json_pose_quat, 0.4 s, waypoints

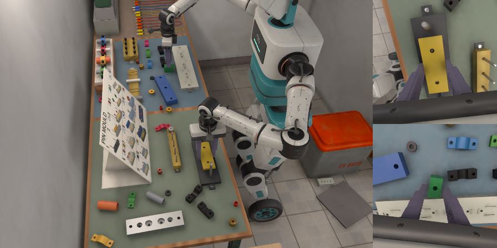R 512 -280 58, 0 0 -100, -12 -99 0, 40. L 397 346 56, 0 0 -100, 100 7 0, 47. Base. Camera 550 1162 1110, -6 -68 -73, -100 9 0
{"right": {"position": [0.512, -0.280, 0.058], "rotation": [0.002, -0.998, 0.062, 0.000], "gripper": 0.040}, "left": {"position": [0.397, 0.346, 0.056], "rotation": [0.002, -0.680, -0.733, 0.001], "gripper": 0.047}, "base": [0.000, 0.000, 0.000]}

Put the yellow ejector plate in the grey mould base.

{"left": {"position": [0.397, 0.347, 0.031], "rotation": [-0.001, -0.680, -0.733, -0.002], "gripper": 0.037}}
